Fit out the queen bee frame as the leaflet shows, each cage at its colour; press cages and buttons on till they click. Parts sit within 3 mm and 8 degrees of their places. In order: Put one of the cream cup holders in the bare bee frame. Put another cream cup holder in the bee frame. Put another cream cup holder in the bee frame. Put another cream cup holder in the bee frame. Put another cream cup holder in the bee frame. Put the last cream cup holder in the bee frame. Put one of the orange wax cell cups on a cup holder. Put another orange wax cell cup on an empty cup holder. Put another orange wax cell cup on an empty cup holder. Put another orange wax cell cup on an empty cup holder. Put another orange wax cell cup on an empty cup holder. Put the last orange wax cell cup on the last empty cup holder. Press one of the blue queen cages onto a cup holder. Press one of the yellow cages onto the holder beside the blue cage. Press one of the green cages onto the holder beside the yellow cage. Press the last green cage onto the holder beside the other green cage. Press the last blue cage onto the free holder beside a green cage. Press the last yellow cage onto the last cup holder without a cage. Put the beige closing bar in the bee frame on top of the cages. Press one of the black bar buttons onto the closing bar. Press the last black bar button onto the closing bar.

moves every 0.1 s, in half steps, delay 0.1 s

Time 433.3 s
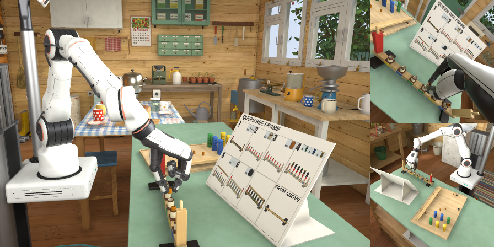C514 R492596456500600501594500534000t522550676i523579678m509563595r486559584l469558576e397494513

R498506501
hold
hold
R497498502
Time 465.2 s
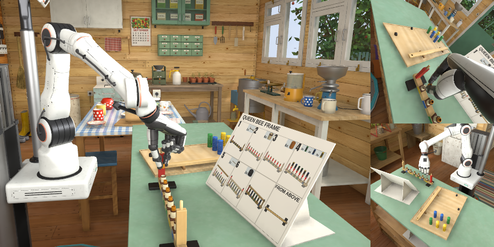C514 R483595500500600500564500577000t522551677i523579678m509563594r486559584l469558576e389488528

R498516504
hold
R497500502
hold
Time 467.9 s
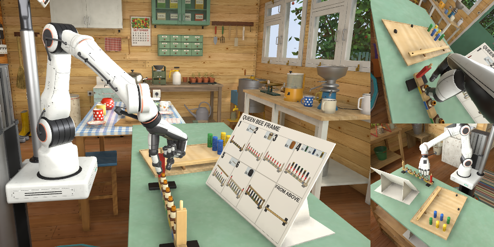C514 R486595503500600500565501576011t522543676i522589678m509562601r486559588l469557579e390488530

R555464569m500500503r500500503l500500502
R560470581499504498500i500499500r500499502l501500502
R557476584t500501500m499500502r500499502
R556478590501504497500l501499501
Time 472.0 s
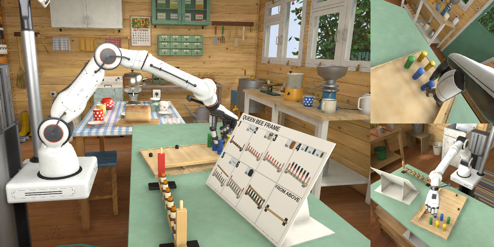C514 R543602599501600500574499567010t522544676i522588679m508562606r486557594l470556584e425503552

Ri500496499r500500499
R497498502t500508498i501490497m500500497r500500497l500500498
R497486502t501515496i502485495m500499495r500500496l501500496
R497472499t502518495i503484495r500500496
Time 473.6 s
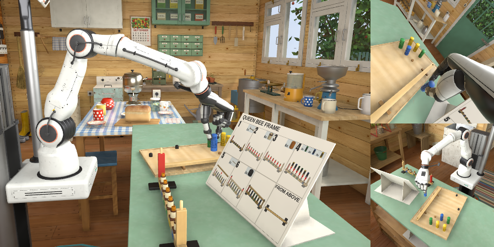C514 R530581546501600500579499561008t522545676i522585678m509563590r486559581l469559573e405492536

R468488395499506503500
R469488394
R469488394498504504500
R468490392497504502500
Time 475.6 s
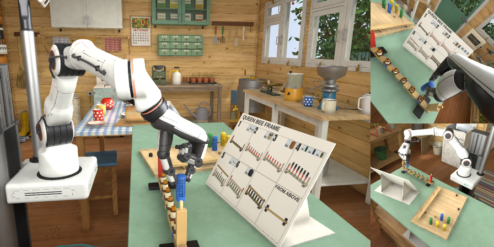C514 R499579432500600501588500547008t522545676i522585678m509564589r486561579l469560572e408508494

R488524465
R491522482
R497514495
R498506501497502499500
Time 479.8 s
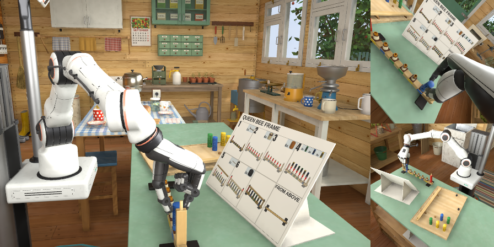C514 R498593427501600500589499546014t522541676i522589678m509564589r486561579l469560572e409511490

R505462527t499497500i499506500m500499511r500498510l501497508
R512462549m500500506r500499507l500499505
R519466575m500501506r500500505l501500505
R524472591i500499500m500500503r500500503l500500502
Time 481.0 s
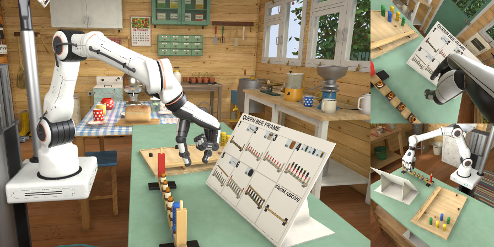C514 R513579479500600500589500546021t521536676i521597678m509562605r486557594l470555584e402493520

R527494603
R526496606
R526498606
R527498603
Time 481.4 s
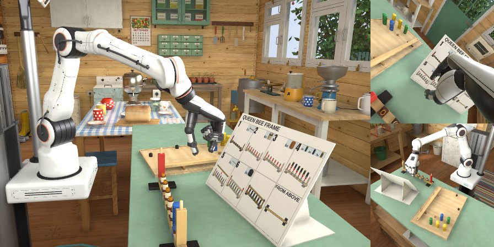C514 R519578502500600500589500546021t521536676i521597678m509562605r486557594l470555584e400491528

R527498603
R528498605
R528500605
R528502605
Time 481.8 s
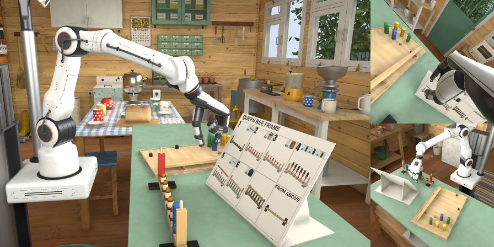C514 R525578524500600500589501546021t521536676i521597678m509562605r486557594l470555584e400491534

R528502605
R527504603
R530504604
R530504604
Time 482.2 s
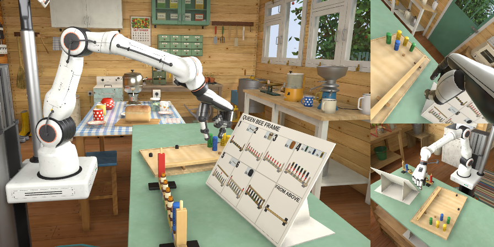C514 R531579547499600500589501546021t521536676i521597678m509562605r486557594l470555584e404492538

R530506604501500497500
R528508602
R530510601
R531510603
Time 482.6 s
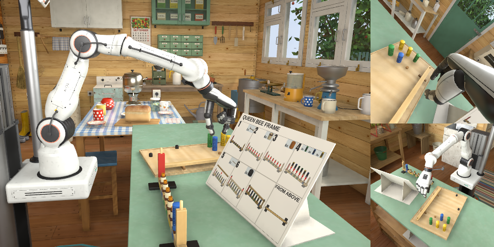C514 R538580569500600499589501546021t521536676i521597678m509562605r486557594l470555584e410494544

R530510601
R531512603
R532516605
R533520602
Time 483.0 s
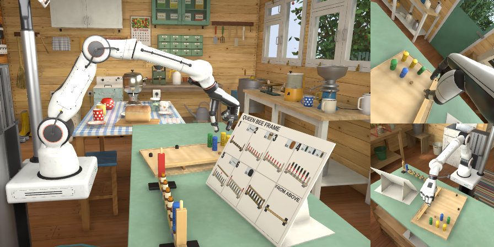C514 R545583592500600499589501546021t521536676i521597678m509562605r486557594l470555584e419500552

R531522596
R529526592
R524528577
R519528557
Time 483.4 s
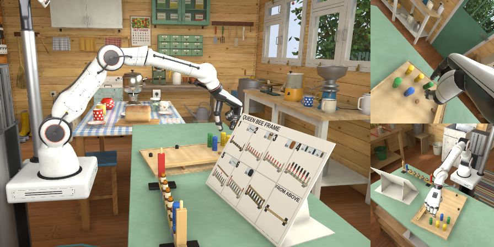C514 R552588612499600499589501546021t521536676i521597678m509562605r486557594l470555584e428508560

R511526533
R506524517
R502514503
R498506501
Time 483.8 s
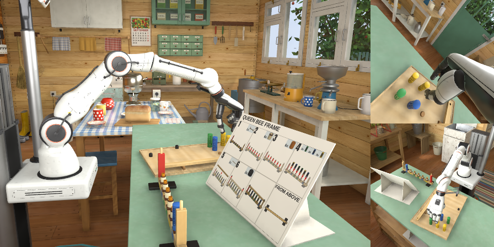C514 R554593619500600500589500546021t521536676i521597678m509562605r486557594l470555584e431511563

hold
hold
hold
R501514502
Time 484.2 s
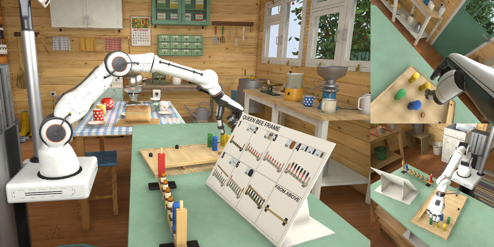C514 R554594619501600500589500546021t521536676i521597678m509562605r486557594l470555584e431511563

R505526504
R503532505
R499526503500500500500
R498520501
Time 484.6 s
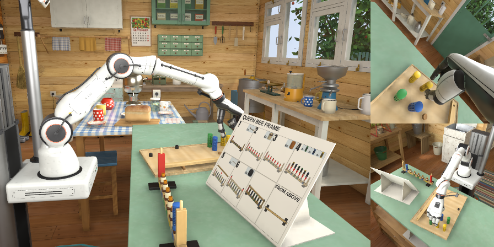C514 R555600619500600500589500546021t521536676i521597678m509562605r486557594l470555584e433513564

R498514501
hold
hold
hold
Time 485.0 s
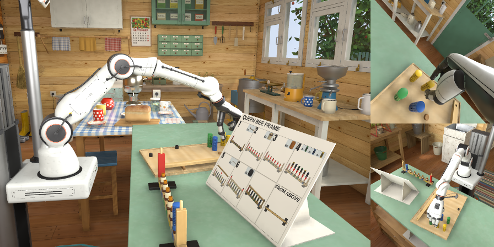C514 R556602619500600500589500546021t521536676i521597678m509562605r486557594l470555584e433514564

Rt500504500i500495500
R497500502
Ri500495500
Rt500503500i500495500
R497500502500502500500t500503500i500495500
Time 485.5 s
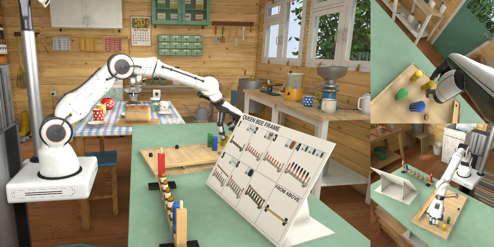C514 R556602619500600500589500546014t521541676i522591678m509562605r486557594l470555584e433514564

Rt500503500i500494500
Rt500503500i500494500
R497496499t500503500i501494500
R497486499i500496498
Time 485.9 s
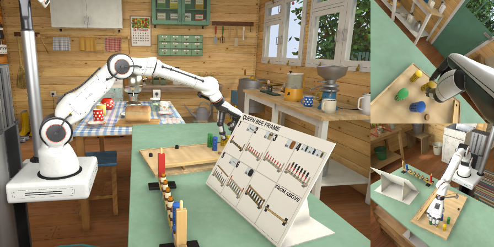C514 R555601619500600500589500545010t521543677i522586679m509562606r486557594l470555584e433513564

R496472500t501509497i502490496m500500496r500501497l500501497
R495452496t501516495i502485494r500500496l501501496
R492440486t502518495i503485495m500500495r500500496
R484436463i502485495m500500495r500500496l501501496
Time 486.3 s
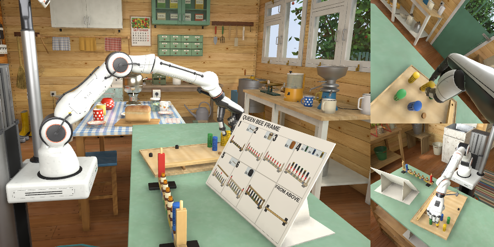C514 R555592618500600500589500545008t521544676i522584678m509562602r486557590l470556581e431511562

R474438439r500500496
R465444421m500500496r500500496l500501497
R462454408m500500496r500501496l500501497
R459462401
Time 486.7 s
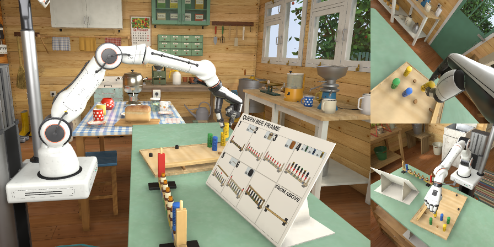C514 R549580601501600500589499545008t521544676i522584678m509563596r486557585l470558577e421501554

R460468398m500500496r499501496l500501497
R459474396m500500496r499501496l500501497
R459478396
R458480394m500501496r500502498l500501498
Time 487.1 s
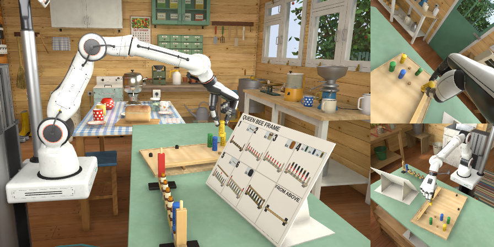C514 R540574578501600501589498545008t521544676i522584678m509563592r486559581l469559573e410494545

R459484393
R459486393
R459488393
R461490392
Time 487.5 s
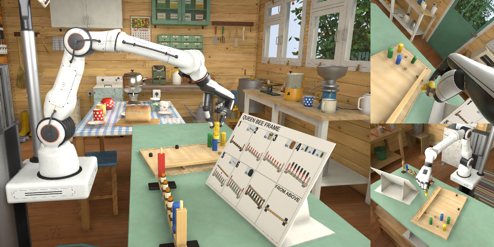C514 R532571555501600501589498545008t521544676i522584678m509564589r486560580l469560572e401490540

R460492391498498504500
R461494392
R461494392
R460496391
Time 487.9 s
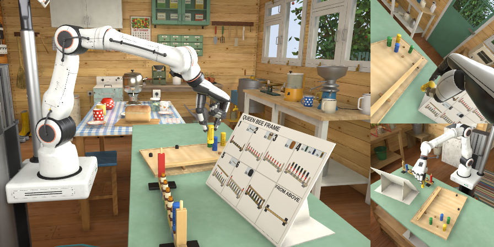C514 R524569531501600501589499546008t521544676i522584678m509564589r486560580l469560572e396489535

R460498391
R461500392
R461500392
R463502391
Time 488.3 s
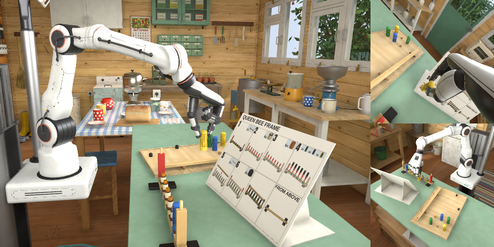C514 R517568508501600501589499546008t521544676i522584678m509564589r486560580l469560572e395489531

R462504390
R460508391
R459508393
R460510391
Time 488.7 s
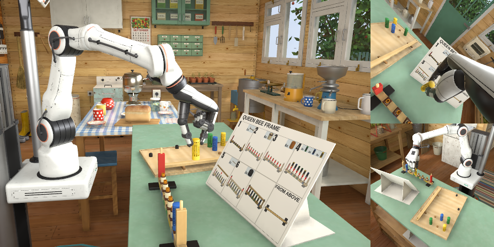C514 R509569484501600500589499546008t521544676i522584678m509564589r486560580l469560572e397491524

R460512391
R460516395
R459520393
R461526399
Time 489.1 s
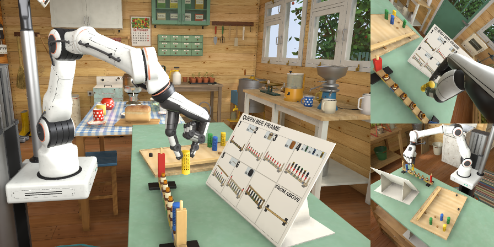C514 R501573460500600500589499546008t521544676i522584678m509564589r486560580l469560572e400495513

R464532409
R472534428
R479534447
R485532469
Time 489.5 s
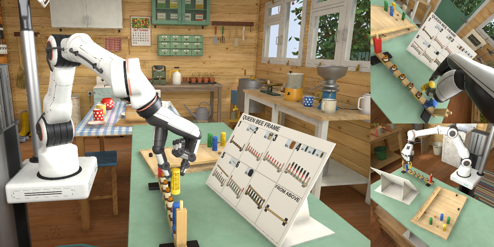C514 R495580443500600501589500546008t521544676i522584678m509564589r486560580l469560572e403500503

R493526488
R497514499
R497504502
hold
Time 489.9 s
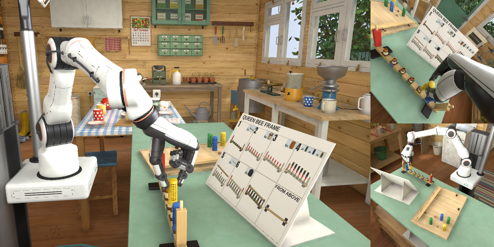C514 R494584441500600500589500546008t521544676i522584678m509564589r486560580l469560572e403501502

R497500502
hold
Rt503517495r499501499
R499498503
R500500504499500498500
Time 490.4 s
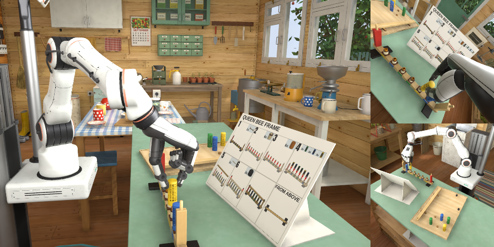C514 R494584441500600500589500546008t522544676i522584678m509564589r485561579l469560572e403501502

R501504506
R499510506499498498500
R498514504
R497516502
